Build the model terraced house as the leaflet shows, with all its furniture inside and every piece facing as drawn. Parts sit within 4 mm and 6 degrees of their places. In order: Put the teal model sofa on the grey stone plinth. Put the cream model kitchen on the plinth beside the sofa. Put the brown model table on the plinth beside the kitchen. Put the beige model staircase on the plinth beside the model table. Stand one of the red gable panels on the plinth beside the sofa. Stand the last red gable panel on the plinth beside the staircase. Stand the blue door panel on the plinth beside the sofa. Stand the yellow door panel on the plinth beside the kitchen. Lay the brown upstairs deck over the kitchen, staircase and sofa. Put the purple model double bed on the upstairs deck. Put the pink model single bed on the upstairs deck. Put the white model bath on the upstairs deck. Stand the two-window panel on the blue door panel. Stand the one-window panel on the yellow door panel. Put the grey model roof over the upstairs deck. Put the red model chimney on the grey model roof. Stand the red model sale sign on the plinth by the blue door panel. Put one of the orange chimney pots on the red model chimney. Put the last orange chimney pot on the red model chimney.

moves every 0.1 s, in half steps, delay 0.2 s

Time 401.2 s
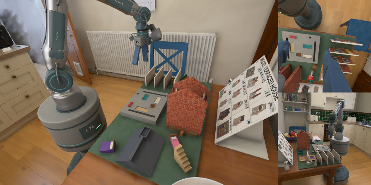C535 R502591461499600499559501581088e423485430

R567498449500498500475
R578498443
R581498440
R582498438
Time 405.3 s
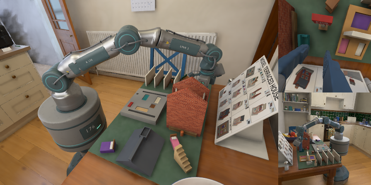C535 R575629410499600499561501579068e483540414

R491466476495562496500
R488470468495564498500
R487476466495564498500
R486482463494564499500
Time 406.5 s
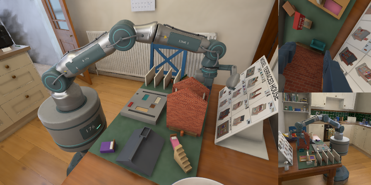C535 R570623392494599489592501460078e481537408

R497520501
R497510501
R498504499
R498500499
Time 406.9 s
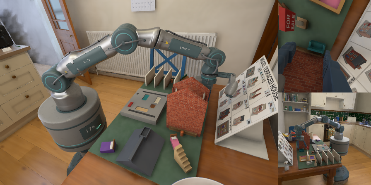C535 R569630392494599489591501459078e482539408

hold
R496498500
hold
hold
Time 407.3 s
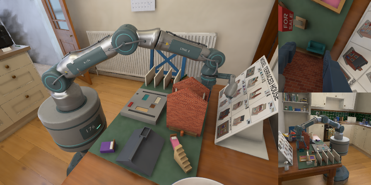C535 R569631392494599489591501459078e482539407

hold
R497500501
R497508501
R498518504500498500500
R498526504
R497528503498498499500
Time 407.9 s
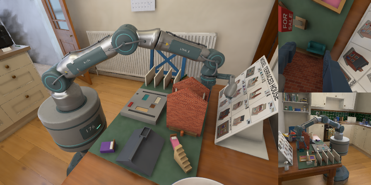C535 R569633392494599489591501459078e483540408

R495528502
R493520501
R496512500
R496504498
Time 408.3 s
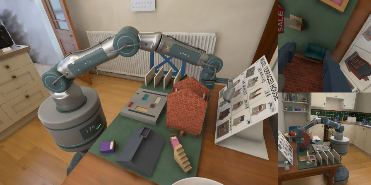C535 R569639393494599488592501460078e484542408

hold
hold
R497496501500500500474
hold
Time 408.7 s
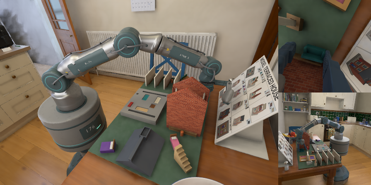C535 R569641392494599488592501460078e484542408

hold
hold
hold
hold
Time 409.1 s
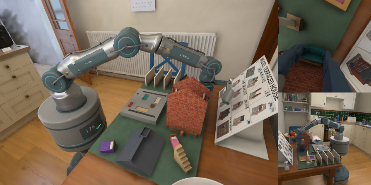C535 R569641393494599488592501460059e484543408

hold
R496496498500500500490
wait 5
R497486501
R497472501
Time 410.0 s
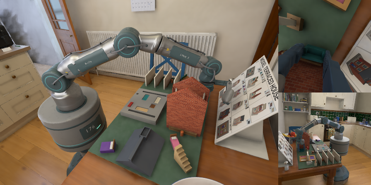C535 R569640392494599488592501460059e484543408

R497446501
R496424498
R496402498
R496392500
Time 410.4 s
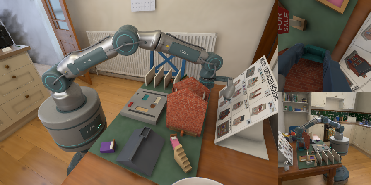C535 R569631393494599488592501460059e482538408

R497388501
R492392503500498500500
R468420518500486500500
R439448539500472500500
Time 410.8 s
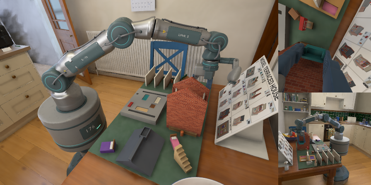C535 R569608393494599488592501461059e478531409

R417476555500458500500
R408490560502452501500
R406496559501450503500
R408496560501450503500
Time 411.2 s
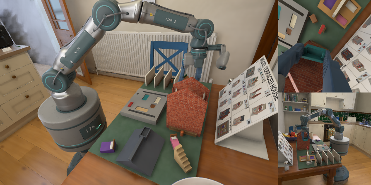C535 R553602403498599487599500488059e463510414

R407496562501450503500
R405498561502450501500
R405500561502448501500
R408504560502448501500
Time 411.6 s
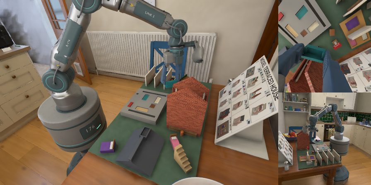C535 R534602415503599487597501525059e446496419

R410514561501450503500
R410524559501450503500
R416540557501450503500
R423552551502450501500
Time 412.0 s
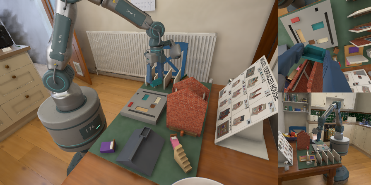C535 R515606428507599489580501559059e432488423

R441566539502454501500
R457572527502458501500
R473570516501468503500
R483558508502476501500
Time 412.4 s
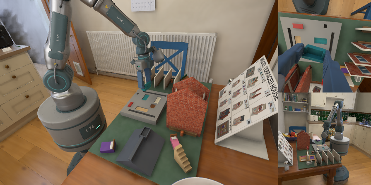C535 R502619437509599492555501583059e430488426

R492544503500486500500
R496530500500492500500
R497518501
R496508500
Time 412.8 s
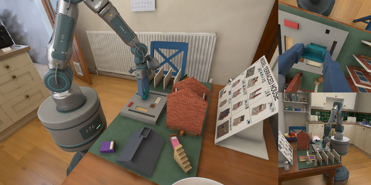C535 R500630438509599494544501590059e437491428

R497502501
hold
hold
hold
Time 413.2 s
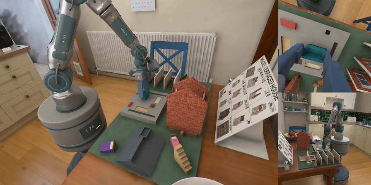C535 R500631438509599494544501590059e438492428

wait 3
R500498500499500497500
R499500502499502497500
R499502502
R499504502
R499506502
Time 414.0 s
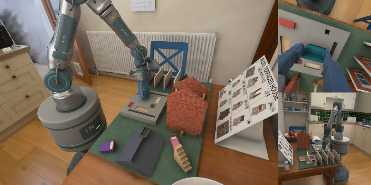C535 R500632438510599493545501589059e438492428

R497506501
R496506498
R496504498
R498502499
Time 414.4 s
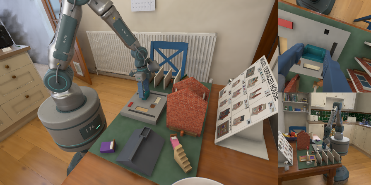C535 R500634438510599493545501589059e439493429

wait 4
R498498499501500498514
R498498499501500498510
hold
hold
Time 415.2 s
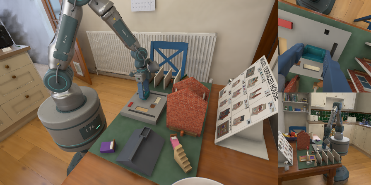C535 R500634438511599494545501589069e439493429

R497492501
R497482501499500502500
R497464501
R497446501
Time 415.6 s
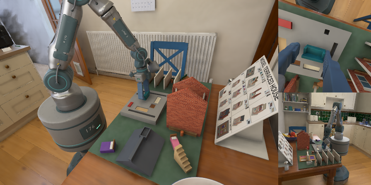C535 R500634438511599494545501589069e439492429

R501430503500486500500
R510420507502464501500
R524424511501446503500
R536438518501438503500
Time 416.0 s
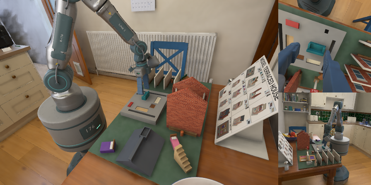C535 R501622439510599494538501592069e430488426

R547454523501436503515
R552466525501434503500
R558476528499434502500
R559484530499436502500
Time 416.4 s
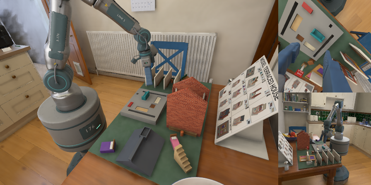C535 R509610443510600500494501600069e431488426

R561490531499436502500
R561494531499434502500
R561496529499434502500
R561496529499436502500
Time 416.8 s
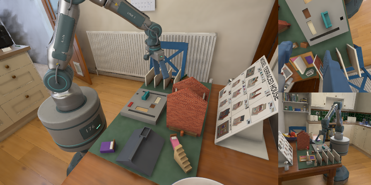C535 R523607450507600503448501585084e441494429

R561496529499436502500
R561498531497434501500
R561500531498434499500
R561500529498436499500
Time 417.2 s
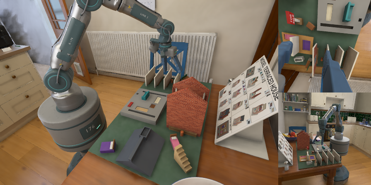C535 R536607456502600505414500551084e453502433

R560502527498436499500
R560508527496436498500
R558516528496436498500
R556524527496436498500
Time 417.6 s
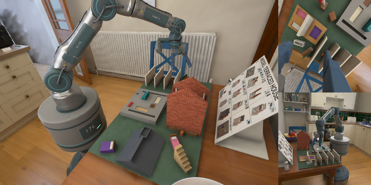C535 R550608463500600504400499505084e464514437

R550534525498436499500
R541544521498436499500
R531550514497442497500
R520550509498454495500
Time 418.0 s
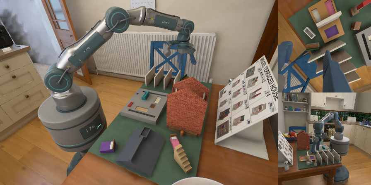C535 R562614469498600501409498459084e475531442

R509544504499470497500
R502534501501482498500
R498524499501490498500
R498510499
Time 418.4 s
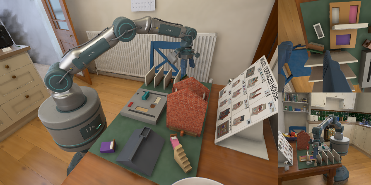C535 R566625470499600499425499433084e478538443

R496504500
hold
hold
R498496499
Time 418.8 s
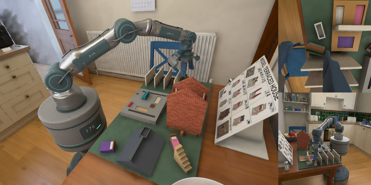C535 R566628470499600500428499431084e478538444

hold
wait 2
R498502499
R498508499
R498520499499502497500
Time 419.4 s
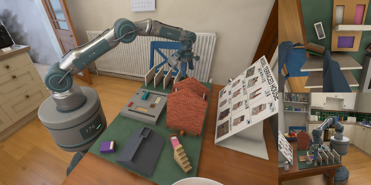C535 R566628470500600500427500431084e478538444

R498530499
R498534499
R500534500
R500524500
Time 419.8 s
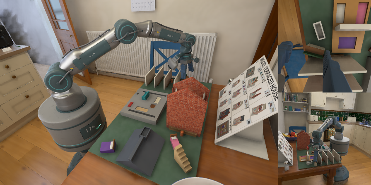C535 R566634470500600499427500432084e479540444

R497512501
R497504501
hold
hold
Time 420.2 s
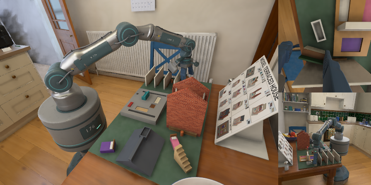C535 R566639470500600499427500432084e480543444

R496496498501500498474
hold
hold
hold
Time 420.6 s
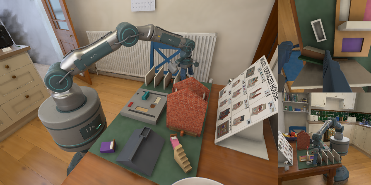C535 R566639470501600500427501432078e480542444

hold
hold
R496500500
hold
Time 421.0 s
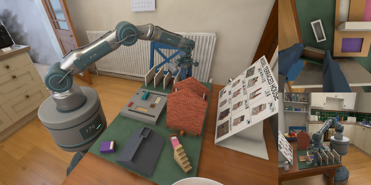C535 R567638470502600500427501432062e479541444

hold
R496500500
R496496500498498504522
hold
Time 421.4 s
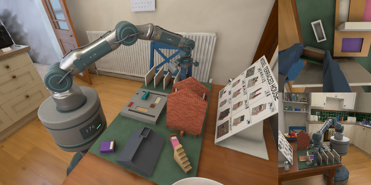C535 R567638470502600500427502432062e479541444

hold
hold
hold
hold
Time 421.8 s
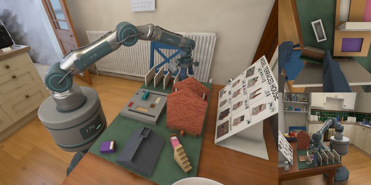C535 R566638471500600500427500432084e480542444

hold
R496488498
R496476498
R496462500
R497454501
R497458501
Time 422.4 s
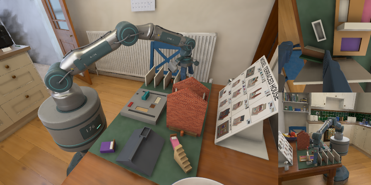C535 R566635470500600500427500432084e479540444

R498470499
R496484498
hold
hold
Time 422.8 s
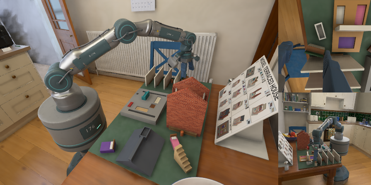C535 R566628471501600500427500432084e478538444

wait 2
R496502500
R496508500501498498500
R496520500500496500500
R496528498500496500500
